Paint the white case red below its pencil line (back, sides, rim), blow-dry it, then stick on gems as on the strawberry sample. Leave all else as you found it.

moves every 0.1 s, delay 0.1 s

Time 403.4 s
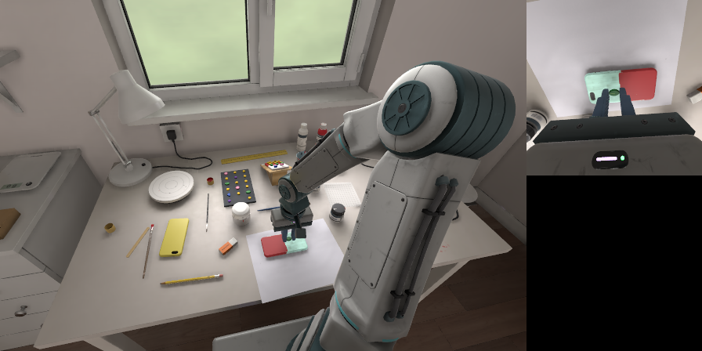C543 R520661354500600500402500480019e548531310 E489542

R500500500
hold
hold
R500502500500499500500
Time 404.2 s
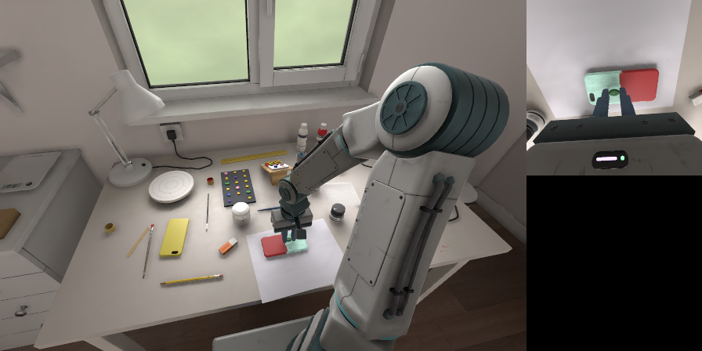C543 R520663354500600500402500479019e548532311 E489542

R500505500
hold
hold
hold
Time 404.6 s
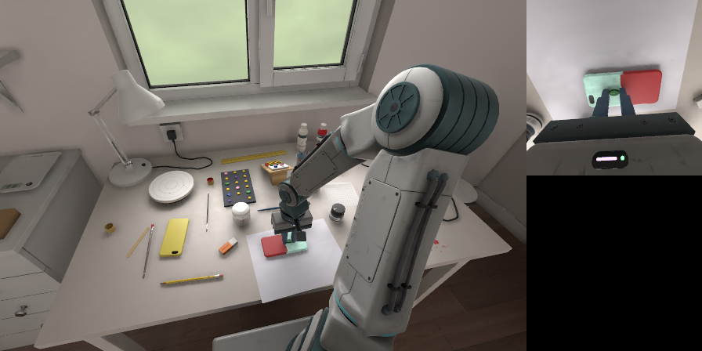C543 R520665354500600500402500479019e548533313 E489542

hold
hold
R501501500500500500510
R501501500500500500504
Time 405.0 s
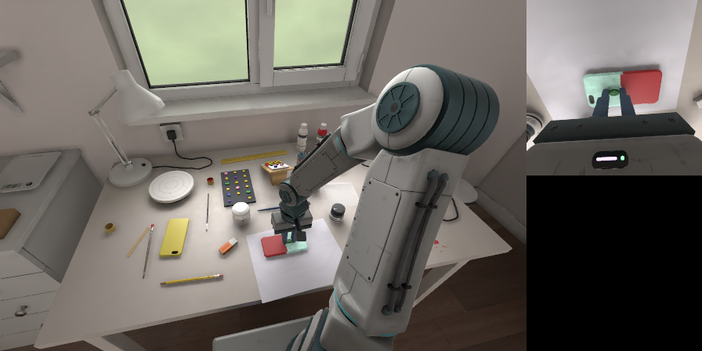C543 R520665354500600500402500479019e548533313 E489542

hold
hold
hold
hold
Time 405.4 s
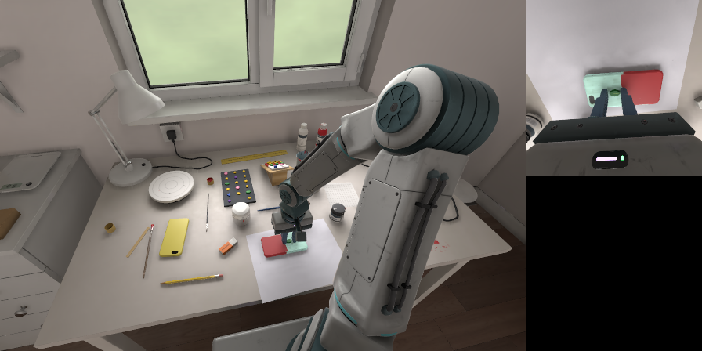C543 R521665354500600500402500479023e548533313 E489542

hold
R500498500
R500496500
R500495500
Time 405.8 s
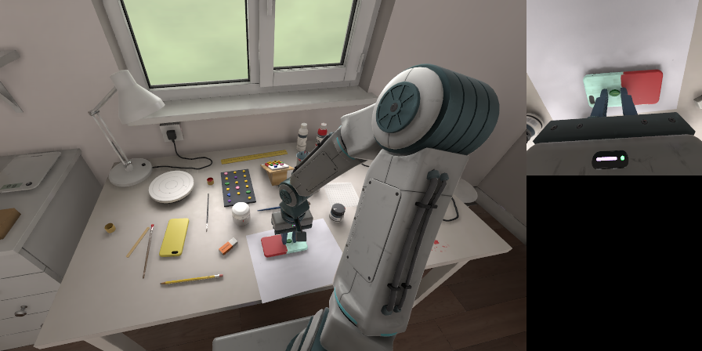C543 R521665354500600500402500479023e548533313 E489542

R500495500
hold
hold
hold
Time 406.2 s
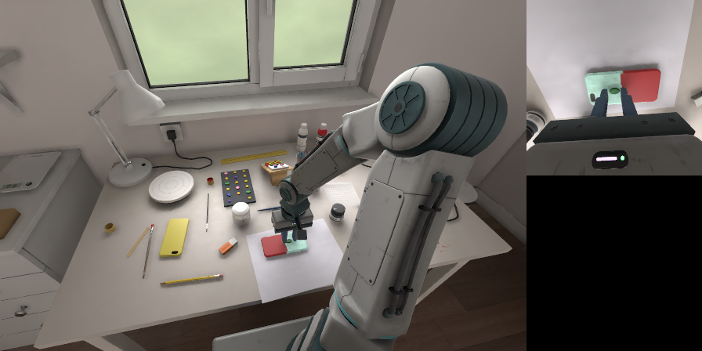C543 R521663354500600500402500479023e548532312 E489542

R500500500500500500489
hold
hold
hold
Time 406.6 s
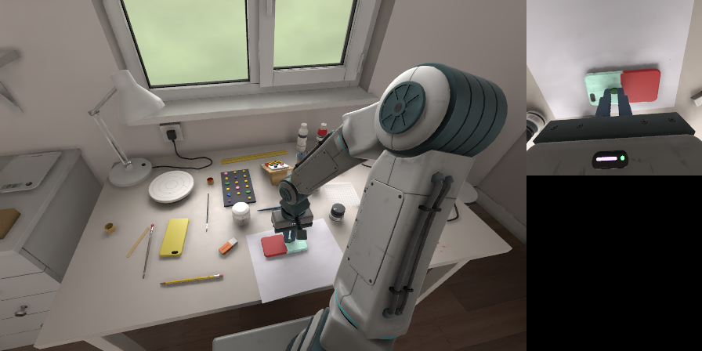C543 R521663354500600500402500479012e548532311 E489542

R500501500500500500488
R500502500
R500504500
R500504500
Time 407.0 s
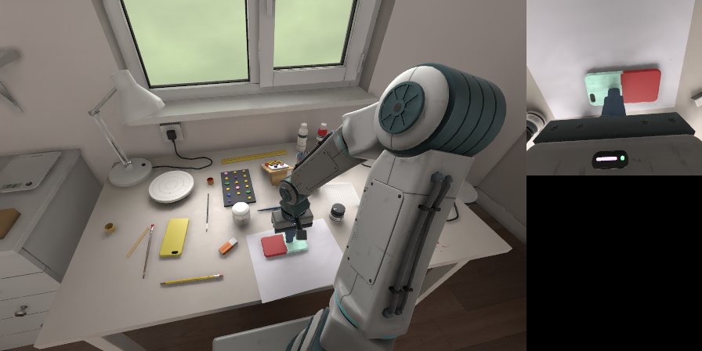C543 R521663354500600500402500479000e548533312 E489542

hold
R500504500
hold
hold
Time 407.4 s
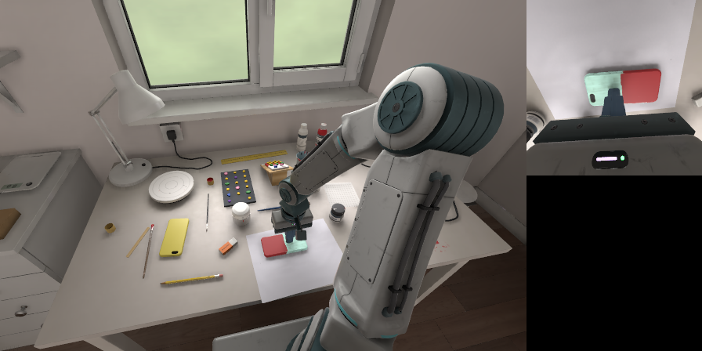C543 R521664354500600500402500479000e548533312 E489542

R499499501
R497494504500500500510
R491488514500500500507
R484486525500499500500
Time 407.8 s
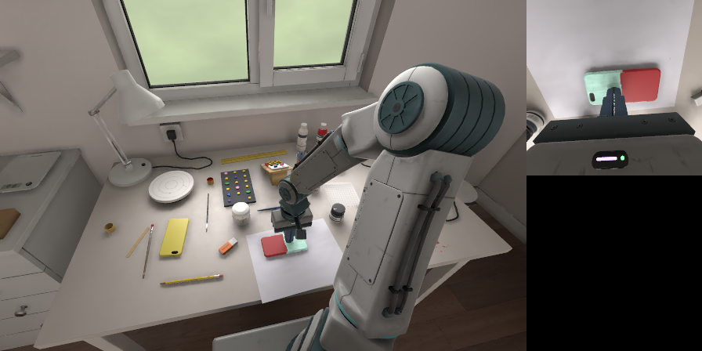C543 R520663355500600500402500479010e548532312 E489542

R478490536500499500505
R474495541500499500509e499516529
R473498544e497520533
R473499544500499500504e494521533
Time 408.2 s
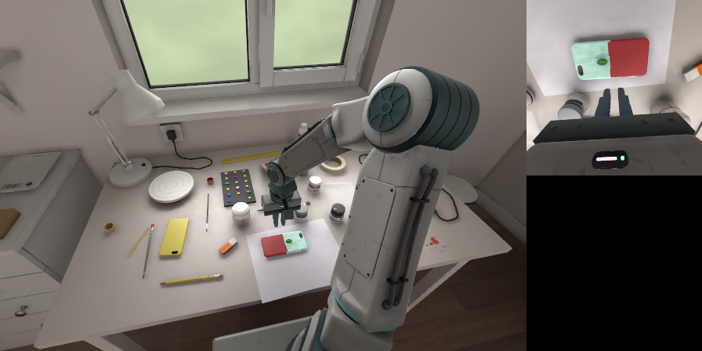C543 R512658368500600500403500478013e547536319 E489542

R473500544e491522532
R472500543501499500505e489523531
R472500543
R473500543501499500504
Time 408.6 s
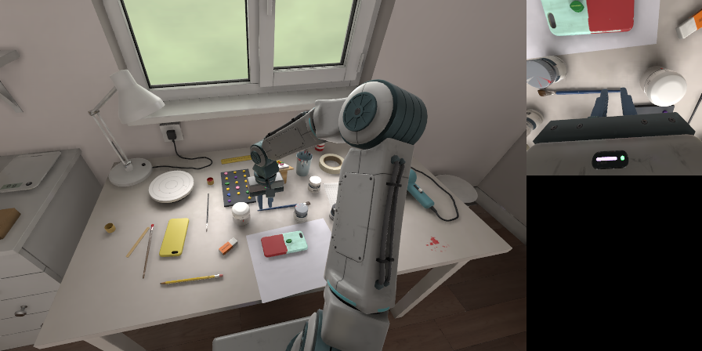C543 R500658386500600500403500476022e544545332 E489542

R473500544
R474500542
R480500532
R487500521
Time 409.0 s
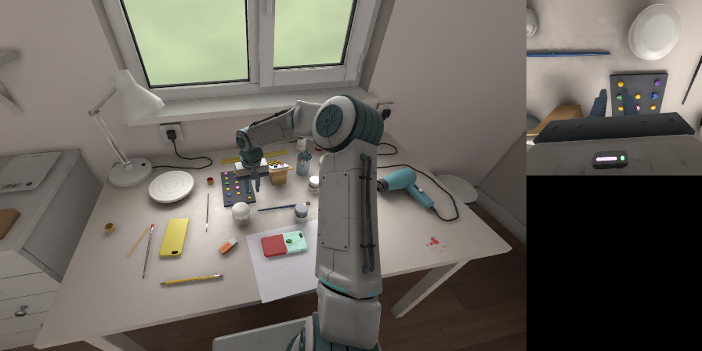C543 R489658404500600500403500476026e536556344 E489542

R493499511
R497500504500499500503
R500500500
hold
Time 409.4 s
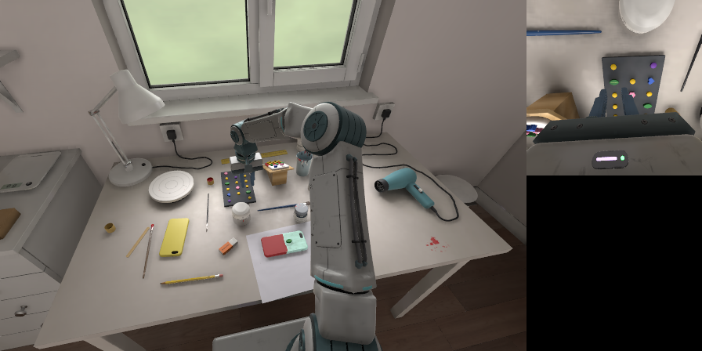C543 R485658410501600500403500475029e533561348 E489542

hold
hold
hold
hold
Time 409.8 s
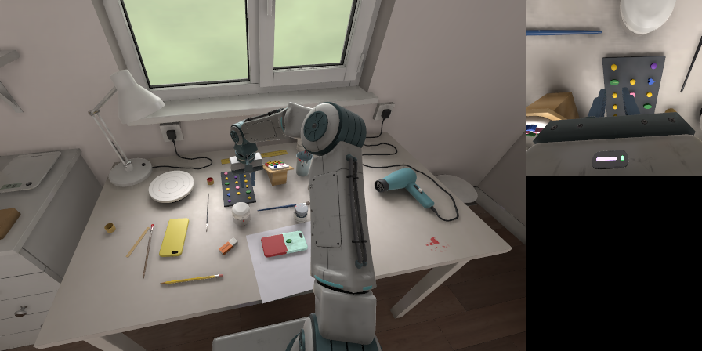C543 R485658410500600500403500475029e533561348 E489542

R501504497500501501500
R501509495500502501500
R502513494500503500500
R501514495500503500500e501504503
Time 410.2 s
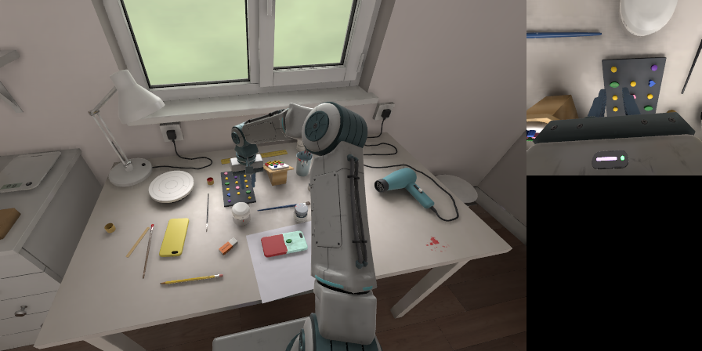C543 R486660409500600500403500476029e534561348 E489542

R501512497e502504503
R501507499e501503502
R500503500e500501501
Re500501500
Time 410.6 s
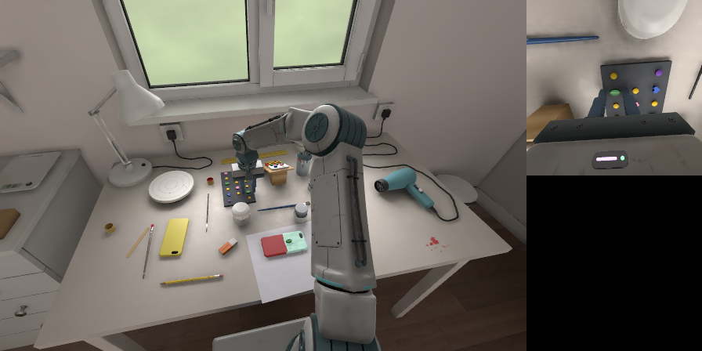C543 R486664408500600500402500479029e534562348 E489542

R500500500
R500499500500500500485
hold
hold
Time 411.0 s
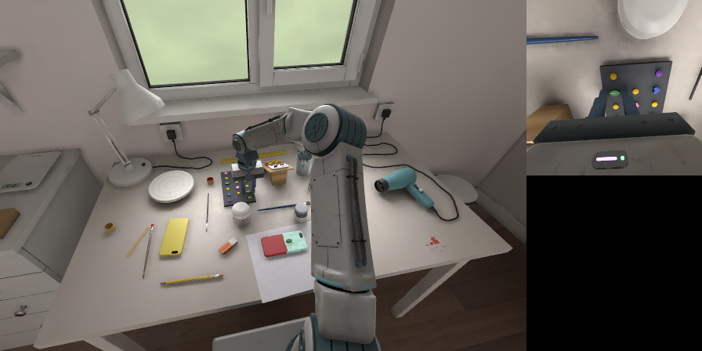C543 R486664408500600500402500479019e534562349 E489542

hold
R500500500500500500491
R500500500500500500491
R500500500500500500491
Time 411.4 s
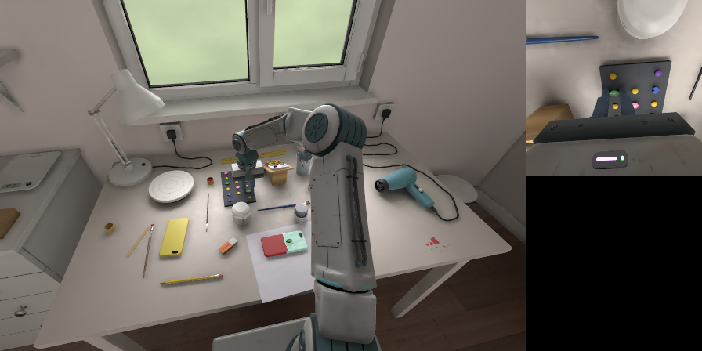C543 R486664408500600500402500479019e534562348 E489542

hold
hold
hold
R500495500
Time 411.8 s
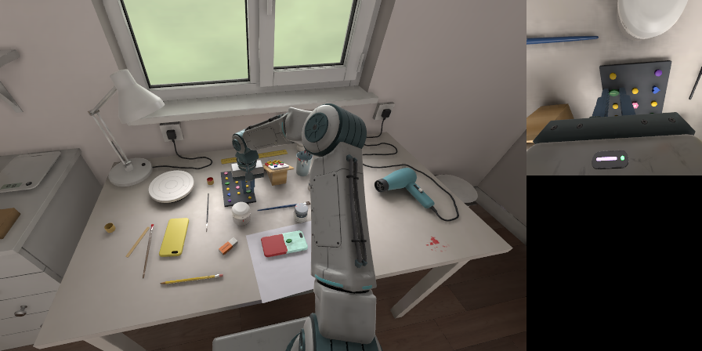C543 R486664408500600500402500479019e534562349 E489542

R501490498
R505485492
R510485483
R518489471
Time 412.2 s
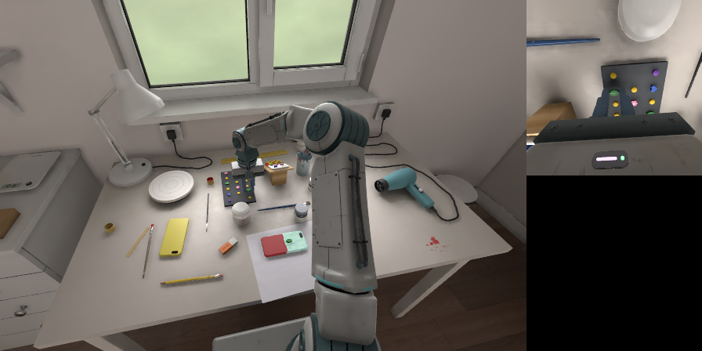C543 R487661407500600500402500479019e535559346 E489542

R523495462
R526498457e518474473
R527500456e517475472
R527500455e514476470
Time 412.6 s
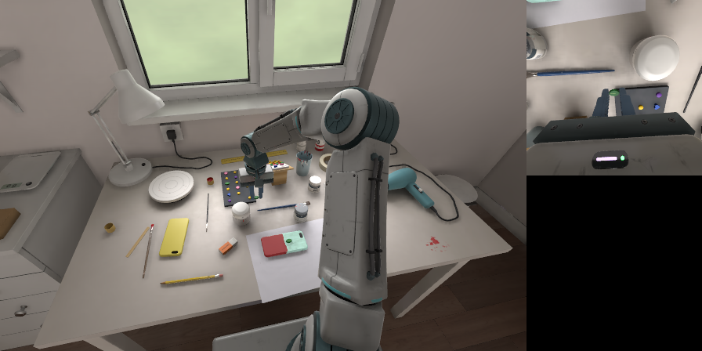C543 R495658392500600501402500479019e541548336 E489542

R527500455e511477469
R527500455e510479468
R527500456e508480468
R527500456e506481467
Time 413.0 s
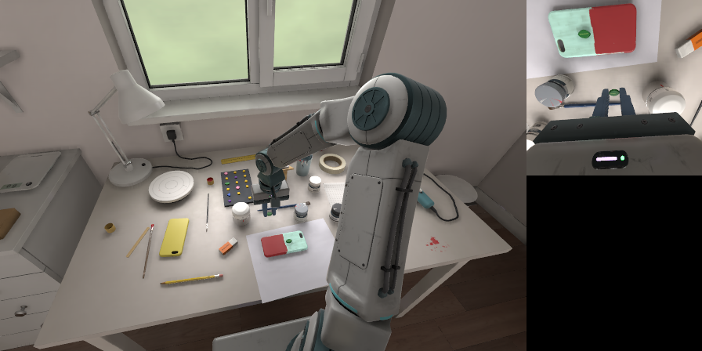C543 R507658374499600500402500479019e546539323 E489542

R526501456e504483467
R525503459e502486470
R522505464e500489475
R515507475e500494487
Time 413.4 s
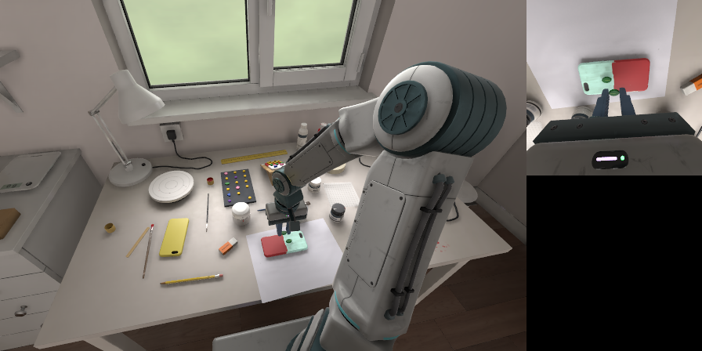C543 R519659354499600500402500479019e547530307 E489542

R508507487e501499497
R503505496e501501501
Re500501501
hold
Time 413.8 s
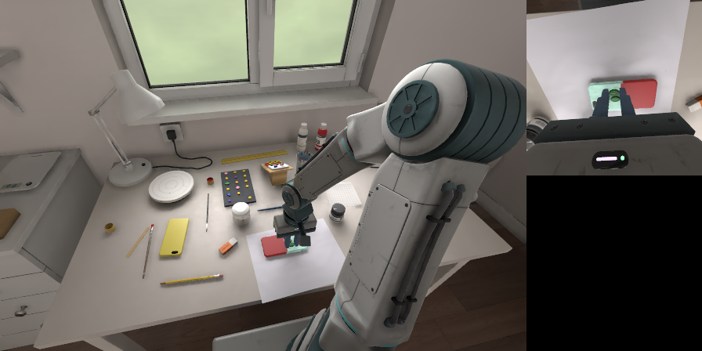C543 R522661348499600500402499479019e548530306 E489542

hold
hold
R500502500
R500504500
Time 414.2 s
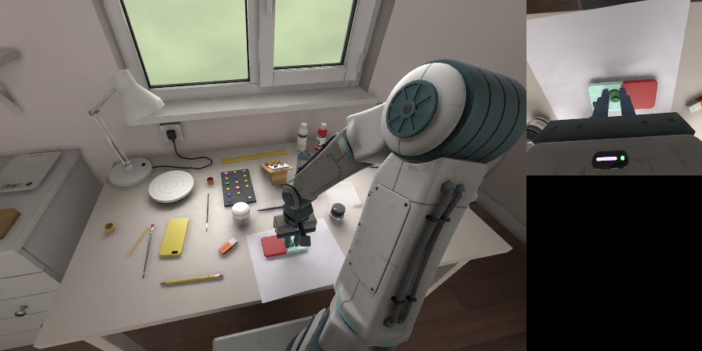C543 R522661349500600500402500479019e548530306 E489542

R500507500
R500509500
R500508500
R500505500
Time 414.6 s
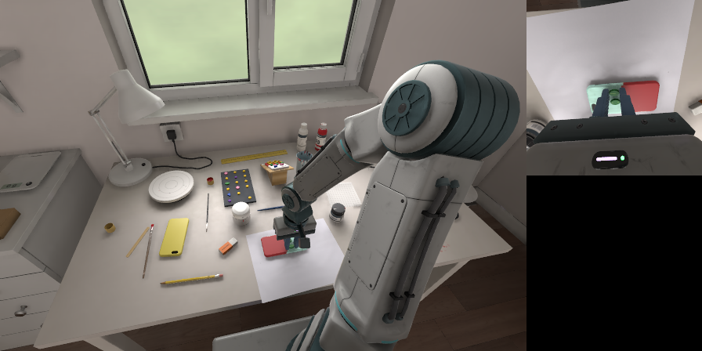C543 R522664349500600500402500479019e548531309 E489542

hold
hold
R500502500
R500501500
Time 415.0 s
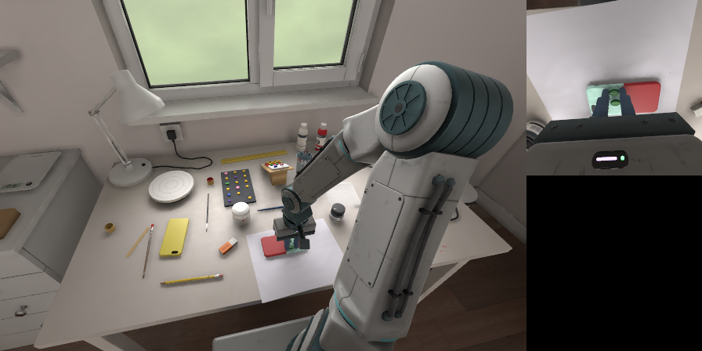C543 R522665349500600500402500479019e548531310 E489542

hold
R500501500500500500510
R500501500500500500504
hold
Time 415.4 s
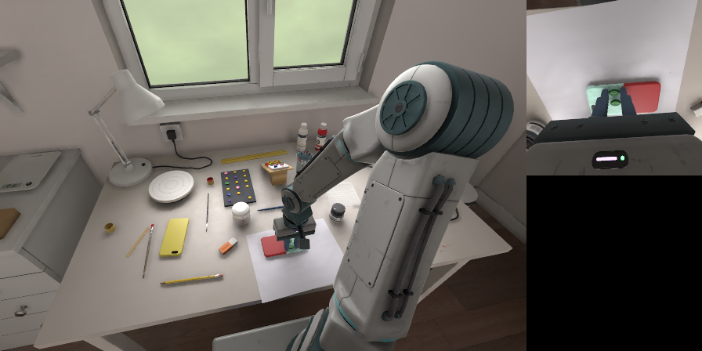C543 R522665349500600500402500479029e548531310 E489542

hold
hold
R500498500
R500495500
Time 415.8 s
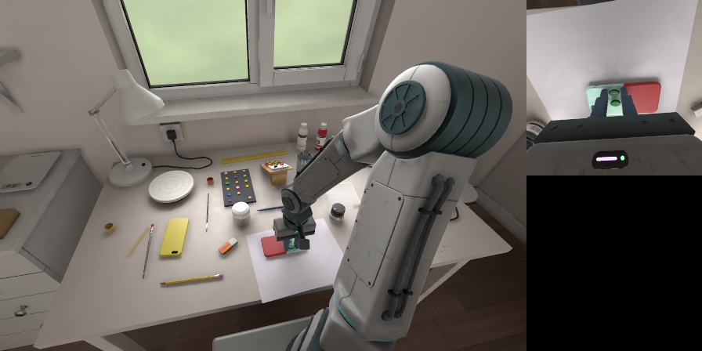C543 R522665349500600500402500479023e548531310 E489542

R500494500
R500495500
R500497500
hold
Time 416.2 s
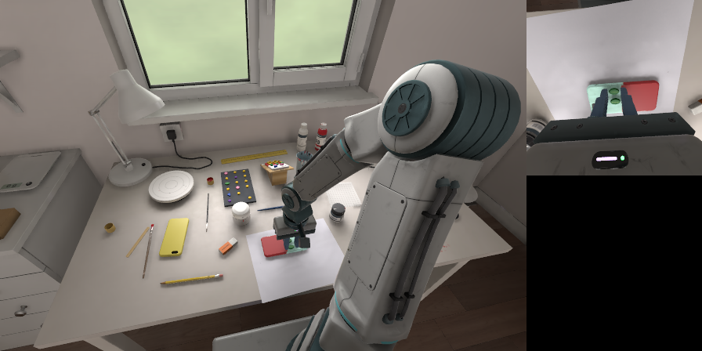C543 R522663349500600500402500479023e548530308 E489542

hold
R500500500500500500489
hold
hold
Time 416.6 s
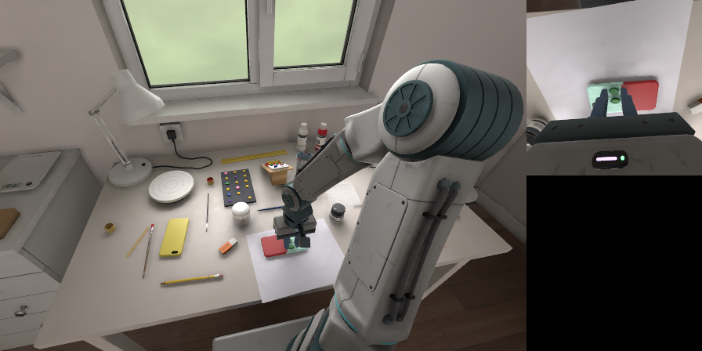C543 R522663349500600500402500479022e547530307 E489542

hold
R500500500500500500488
R500502500
R500503500
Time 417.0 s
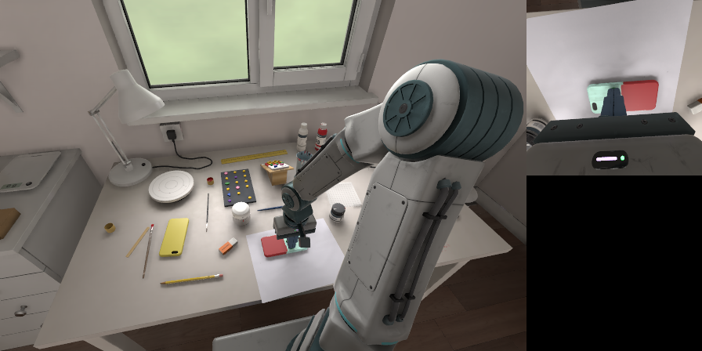C543 R522663349500600500402500479000e547530307 E489542

R500504500
R500503500
hold
R500503500
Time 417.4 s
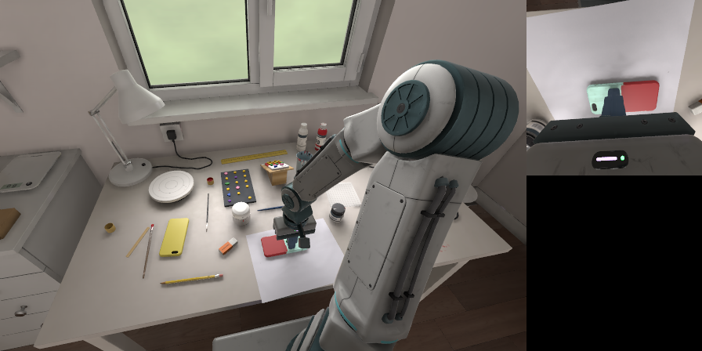C543 R522663349500600500402500479000e547531309 E489542

hold
hold
R499498502
R496491505500500500510
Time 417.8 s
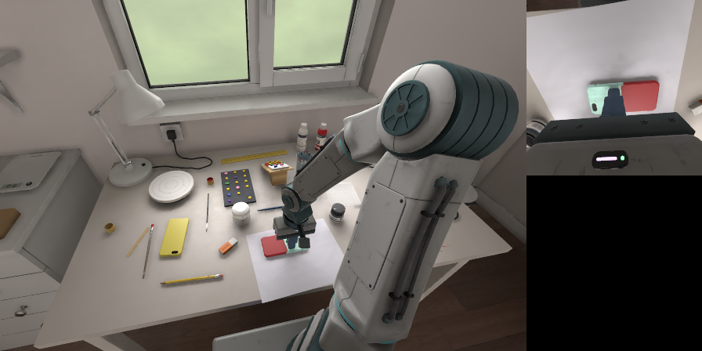C543 R522663349500600500402500479000e547531308 E489542

R488484515500500500506
R479480526500500500507e499502506
R471481536e499507516
R467482541e496510523
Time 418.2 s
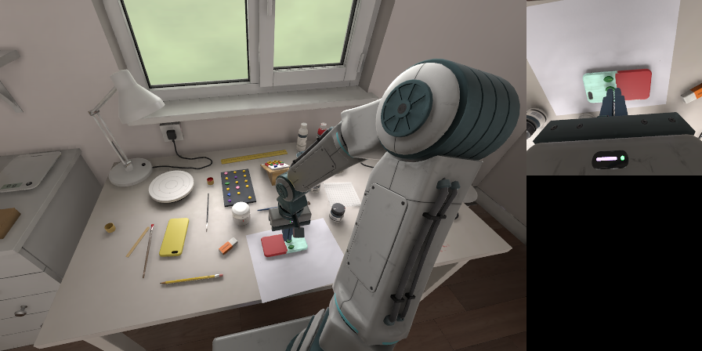C543 R517658355500600500402500479008e547530308 E489542

R466483543500500500503e493512527
R466484543500500500506e492514528
R466486543e491517530
R466490543501501500503e488519532
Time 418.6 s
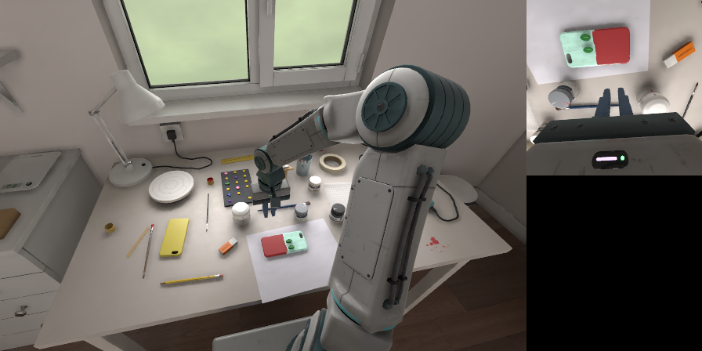C543 R501650374500600499402500479013e543537322 E489542

R466496543e485522534
R466501543500500500504e483526535
R466506543500500500500e480531536
R466510543501500500503
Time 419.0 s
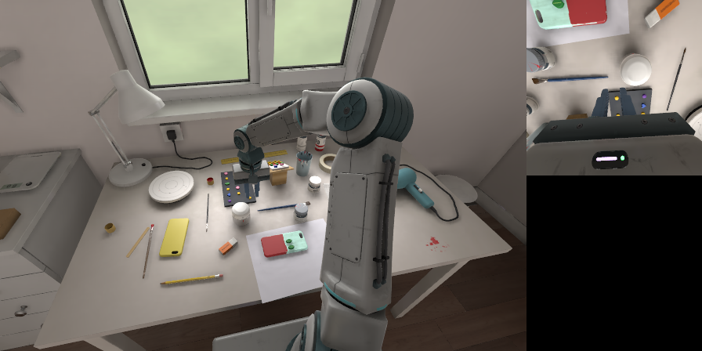C543 R489648390500600500402500480020e538545333 E489542

R466513543
R466514543501500500504
R466514543
R468513540
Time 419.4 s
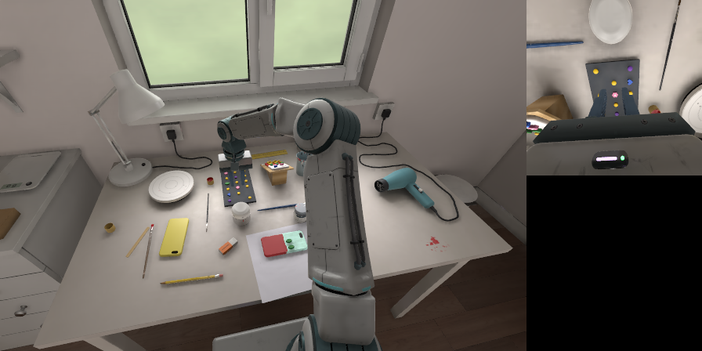C543 R473654410501600500402500480027e524564350 E489542

R475511531
R484508520
R493504510
hold
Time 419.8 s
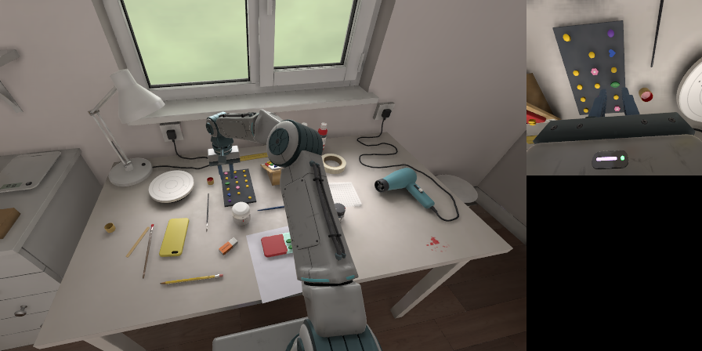C543 R464658421501600500402501480027e516574355 E489542

hold
hold
hold
R501503497
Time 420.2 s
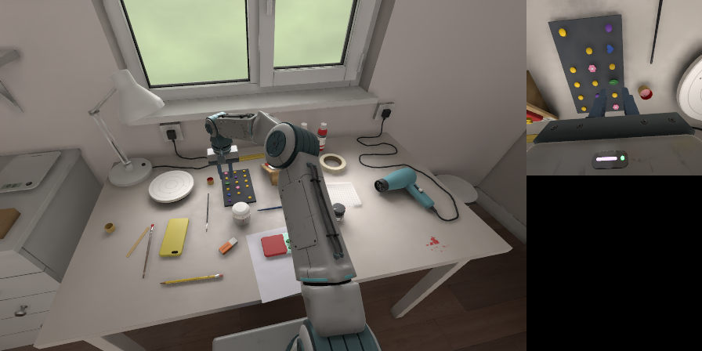C543 R463658422500600500402501480027e515575355 E489542

R502508495
R502512494500499500500e507502502
R502514494e507503503
R502512497e504503502
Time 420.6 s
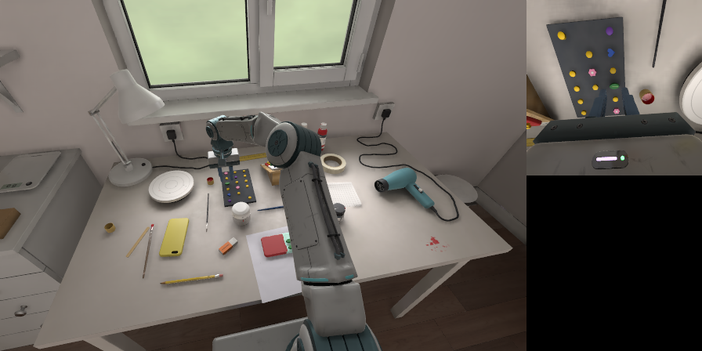C543 R464662420500600500402500479027e517575356 E489542

R501508499e500502501
hold
hold
hold
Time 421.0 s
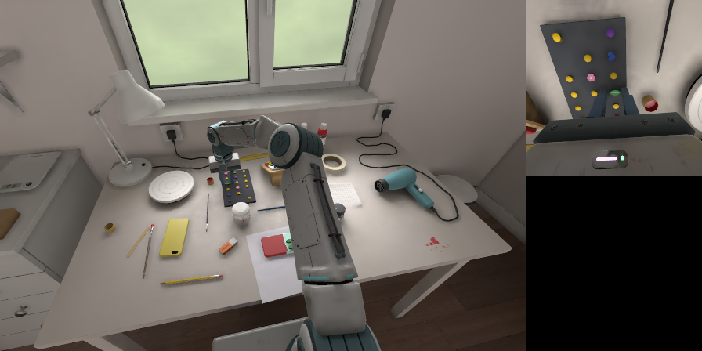C543 R464665420500600500402501479027e517576356 E489542

R500500500500500501487
hold
R500500500500500500500
hold
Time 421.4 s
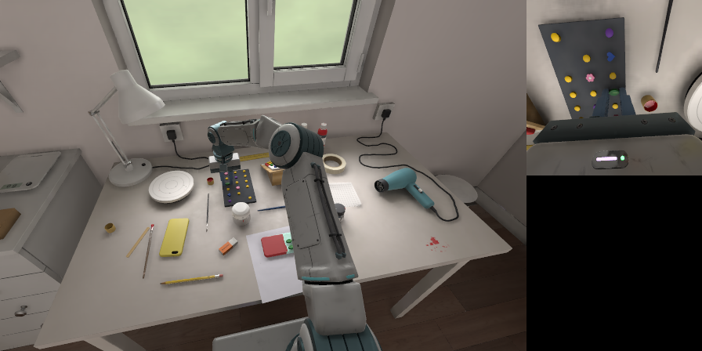C543 R464665420499600500402500479019e518576356 E489542

R500500499500500500491
R500500500500500500491
R500500500500500500491
hold
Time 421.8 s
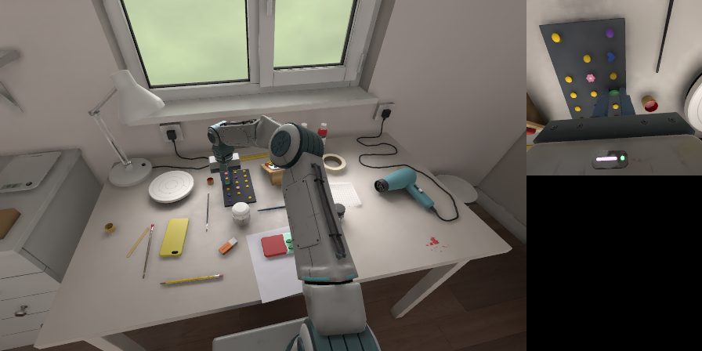C543 R464665420500600500402500479019e517576356 E489542

hold
hold
hold
hold
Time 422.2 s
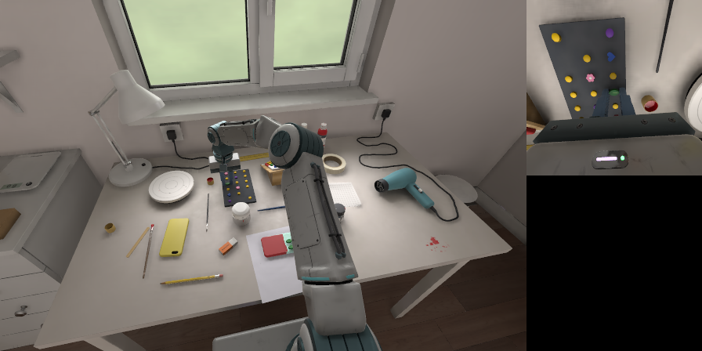C543 R464665420500600500402500479019e518576356 E489542

R501496499
R503491497
R510486489
R518485480
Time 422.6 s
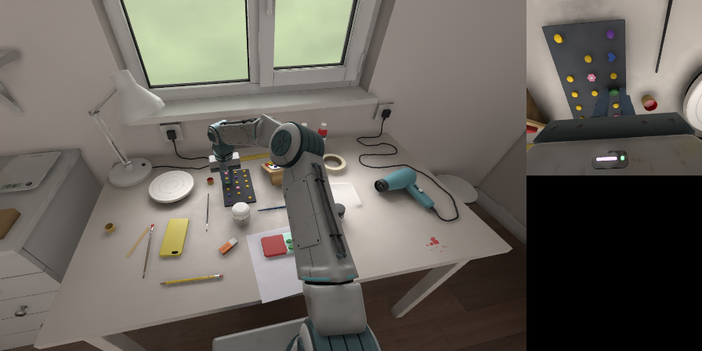C543 R465663419500600500402500479019e518575355 E489542

R527488472
R532493466
R534497463
R534499462e527472478
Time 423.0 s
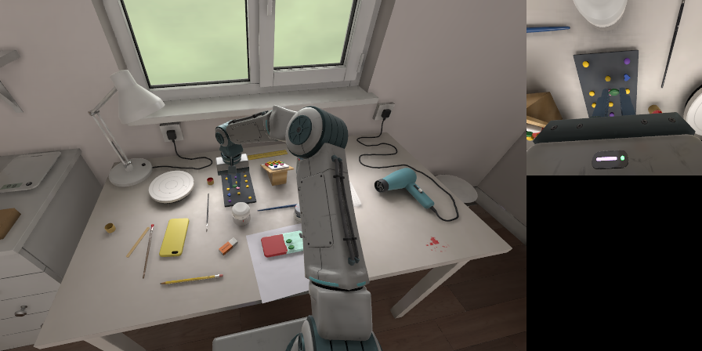C543 R475659408500600501402500479019e528562348 E489542

R534500462e526475477
R535500463
R534499463
R534500463
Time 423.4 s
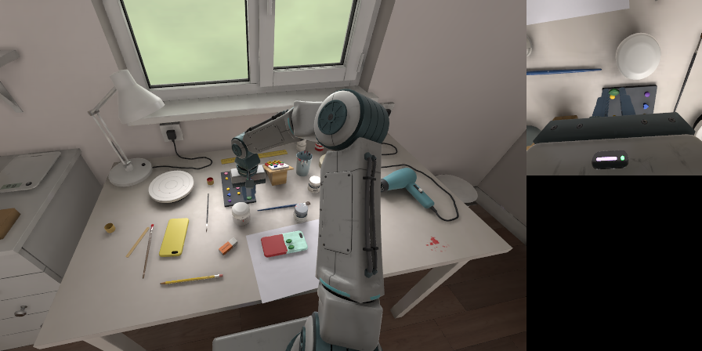C543 R489658392500600501402500479019e538550338 E489542

R534500462
R535500462
R534500463
R534501464e514484471
